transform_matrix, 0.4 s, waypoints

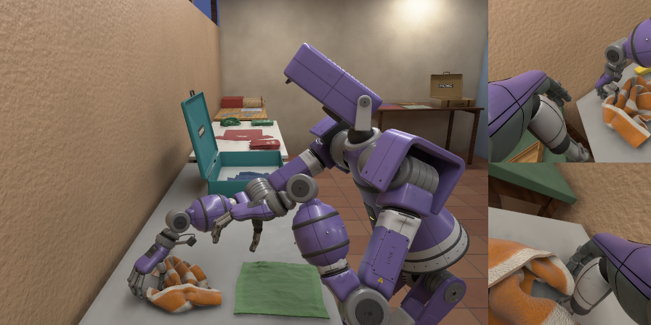R 712 -64 19, 8 1 -100, 84 53 7, 47, tips 15 16 124, 21 78 126, 4 78 125, -13 79 122. L 470 96 243, 33 -9 -94, -91 24 -34, 80, tips 15 1 125, 21 -94 126, 4 -94 125, -12 -95 122. Base. Camera 583 890 683, -17 -95 -28, -98 18 -2
right matrix: -0.531 0.844 0.076 0.712 0.847 0.532 0.009 -0.064 -0.033 0.070 -0.997 0.019; gripper: 0.047; thumb: 0.015 0.016 0.124; index: 0.021 0.078 0.126; middle: 0.004 0.078 0.125; ring: -0.013 0.079 0.122
left matrix: -0.254 -0.908 0.332 0.470 -0.967 0.239 -0.086 0.096 -0.002 -0.343 -0.939 0.243; gripper: 0.080; thumb: 0.015 0.001 0.125; index: 0.021 -0.094 0.126; middle: 0.004 -0.094 0.125; ring: -0.012 -0.095 0.122
base: 0.000 0.000 0.000

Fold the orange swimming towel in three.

right matrix: -0.531 0.844 0.077 0.711 0.847 0.532 0.009 -0.064 -0.033 0.070 -0.997 0.016; gripper: 0.039; thumb: 0.015 0.024 0.123; index: 0.021 0.073 0.125; middle: 0.004 0.076 0.124; ring: -0.013 0.072 0.122
left matrix: -0.254 -0.908 0.332 0.470 -0.967 0.239 -0.086 0.096 -0.001 -0.343 -0.939 0.242; index: 0.021 -0.095 0.126; middle: 0.004 -0.095 0.125
